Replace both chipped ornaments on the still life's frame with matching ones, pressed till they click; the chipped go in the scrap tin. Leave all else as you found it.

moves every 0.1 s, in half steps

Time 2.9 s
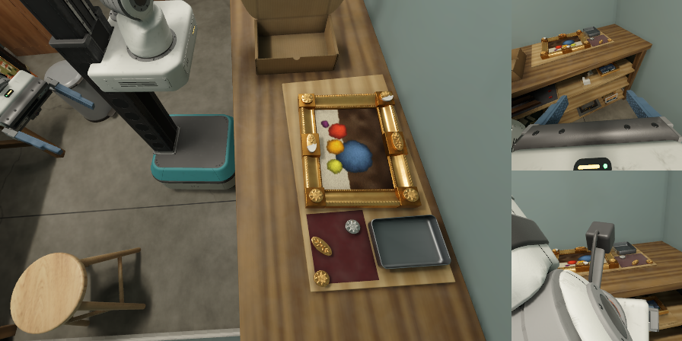C567 R402608323580554473468499405110e388506391

R500500500500500500460
R509500500502502501460
R520500500505506504460
R542502500507510510500
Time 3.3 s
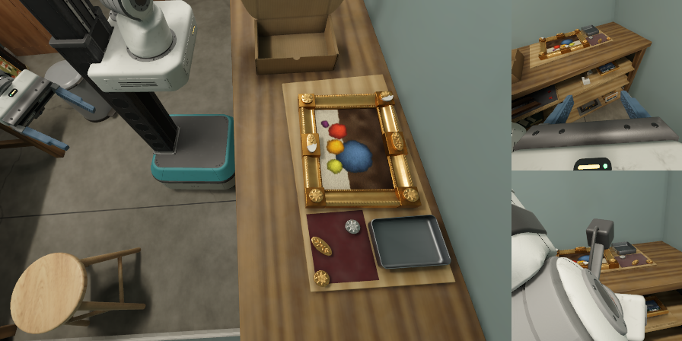C567 R405608323578556472465501406084e390506392

R568506501511516514500
R588508501514522517500
R598508502513524519500
R605506502511524518500
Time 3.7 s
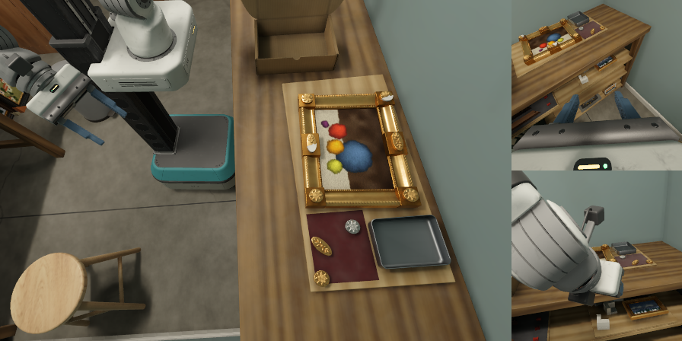C567 R421610324567567467453504412067e402501401

R606508500509522518500
R606508500507522514500
R607506503505522513500
R607506503504522511500
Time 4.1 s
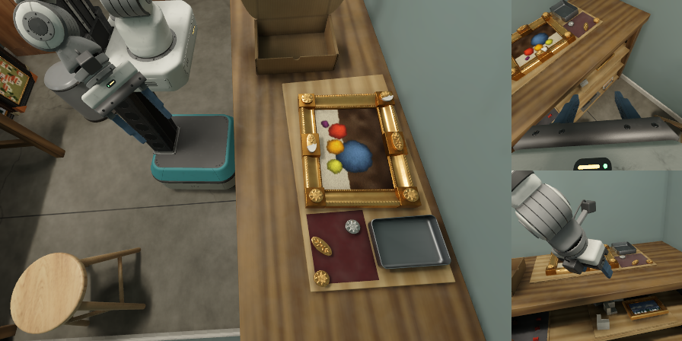C567 R447612324550577461437501423067e411499410

R607506501503524508500
R607508501499526506500
R607508501497526505500
R598506502498524504500
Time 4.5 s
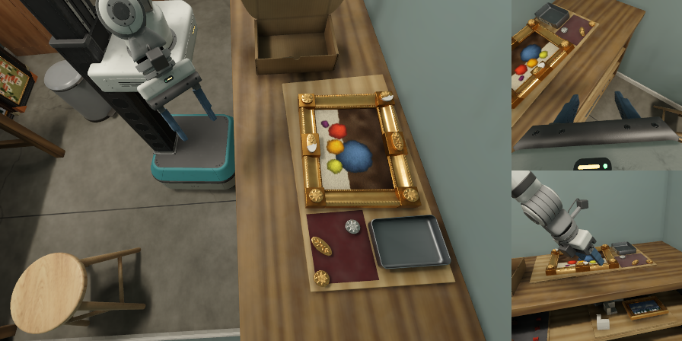C567 R467613325539579453425498434067e417499410

R583504501499522502500
R574504501497520501500
R581502502494524499500
R595504500492530498500
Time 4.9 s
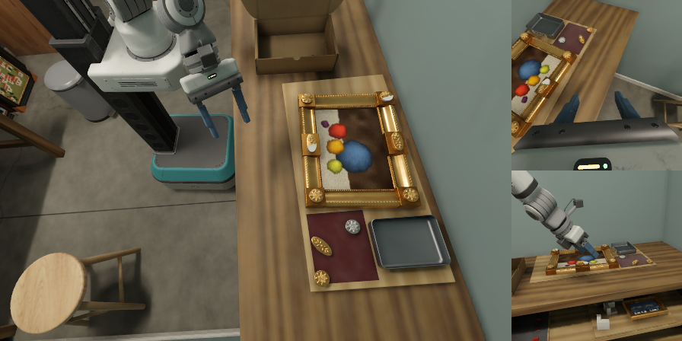C567 R484615325529579445414495449067e426501406

R602506503489534495500
R598506503487536494500
R591506503487534494500
R587508503486534491500
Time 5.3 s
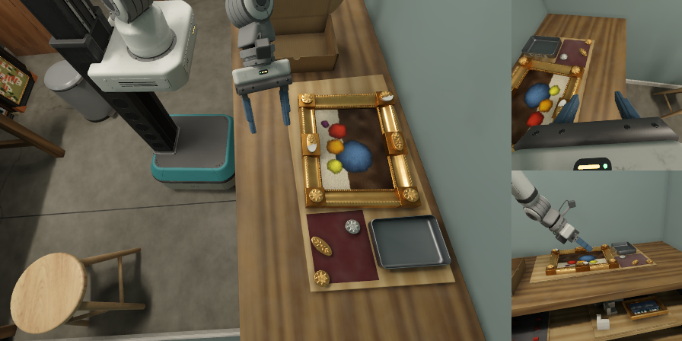C567 R505616326515572433404495473067e444506401

R587514503486534491500
R591522504486532491500
R584532504488526492500
R572542502492516494500
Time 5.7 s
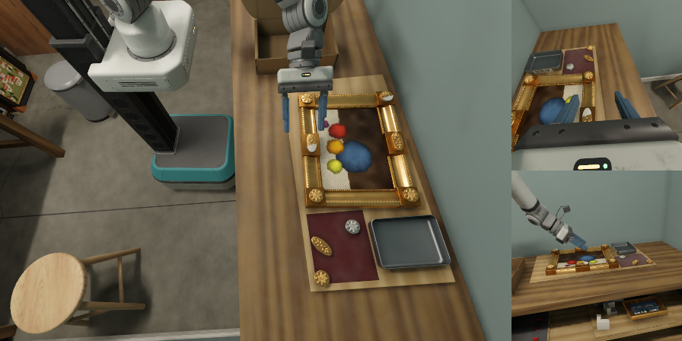C567 R526622327501564423400500499067e464517399

R550538501495506497500
R529528500
R513514501
hold
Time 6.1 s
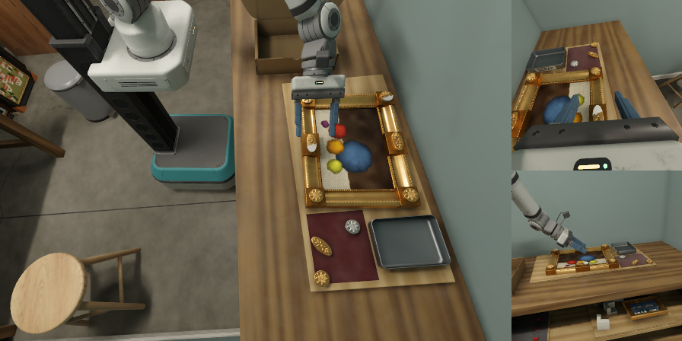C567 R532627327500563422400500500067e472524398

R500500500
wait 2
R502500501
R503500503 B500500499
R503500503 B499500497
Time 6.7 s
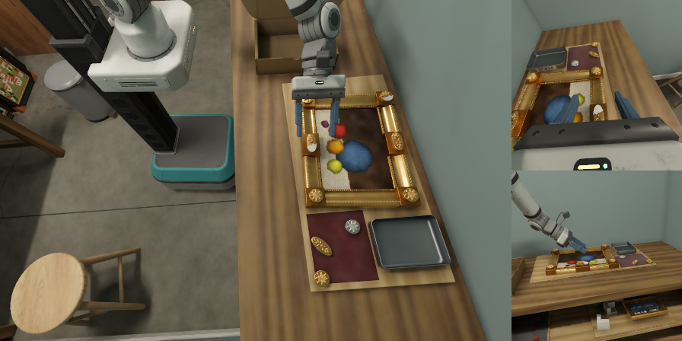C567 R532627327500563422400500500067e472524398

R504498502 B498500495
R505498503 B498500493
R507500503 B498500489
R507500503 B498500487
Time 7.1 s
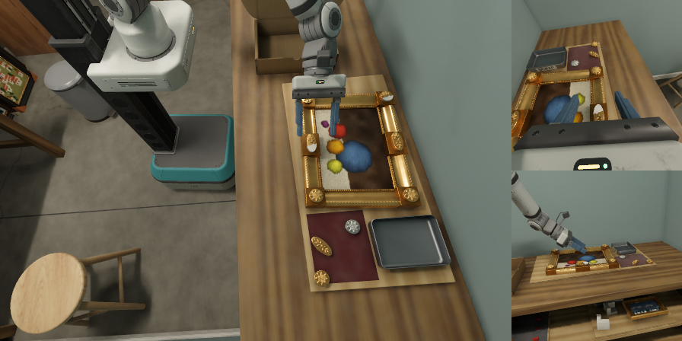C567 R532627327500563422400500500067e472524398

R508498506500498500500 B497499485
R514500509500496500500 B497499484
R516500512 B496499482
R520500514500496500500 B496499480
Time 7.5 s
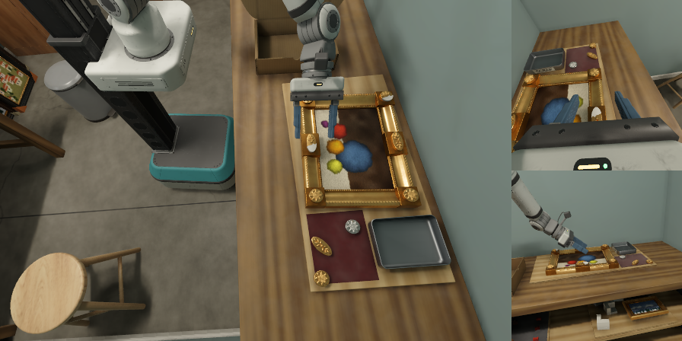C567 R531627325499563422400500501067e471525397

R523500517500496500500 B496498478
R525498518500496500500 B496498476
R528500520500496500500 B494498475
R528500524500494500500 B494497474
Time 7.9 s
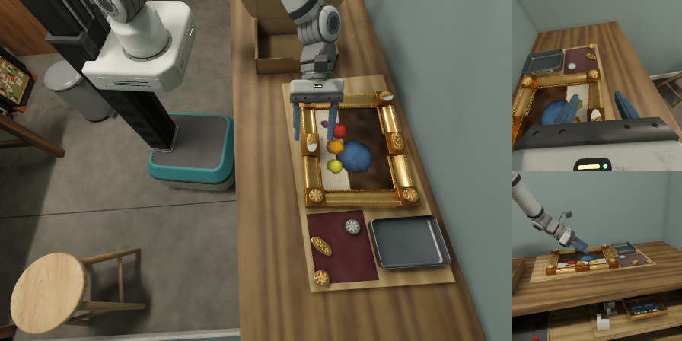C567 R530627324498563422400500502067e470526397

R529500527500494500500 B494497471
R533500524500494500500 B494496469
R533500524500494500500 B493496467
R534498527500494500500 B493495465
